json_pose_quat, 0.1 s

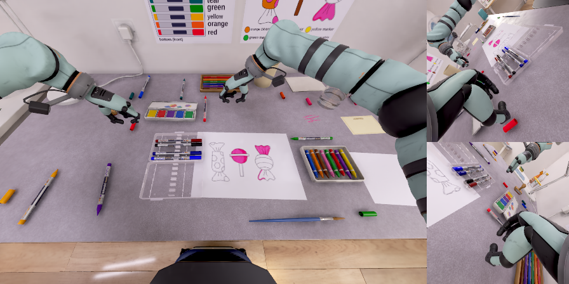R 673 -66 46, 0 0 -100, 0 100 0, 10, tips 14 23 91, 14 56 92, 5 36 63. L 568 251 61, 0 0 -100, -4 100 0, 10, tips 14 -23 91, 14 -56 92, 6 -37 62. Base. Head 0 33. Camera 291 1 384, 54 0 -84, 0 -100 0
{"right": {"position": [0.673, -0.066, 0.046], "rotation": [0.001, 0.002, -1.000, 0.002], "gripper": 0.010, "thumb": [0.014, 0.023, 0.091], "index": [0.014, 0.056, 0.092], "middle": [0.005, 0.036, 0.063]}, "left": {"position": [0.568, 0.251, 0.061], "rotation": [0.000, 0.021, -1.000, 0.001], "gripper": 0.010, "thumb": [0.014, -0.023, 0.091], "index": [0.014, -0.056, 0.092], "middle": [0.006, -0.037, 0.062]}, "base": [0.000, 0.000, 0.000], "head": [-0.001, 0.576]}

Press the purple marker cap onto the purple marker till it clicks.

{"right": {"position": [0.673, -0.066, 0.047], "index": [0.014, 0.055, 0.092]}, "left": {"position": [0.526, 0.220, 0.056], "rotation": [0.001, 0.043, -0.999, 0.002], "thumb": [0.014, -0.024, 0.091], "index": [0.014, -0.055, 0.092]}}
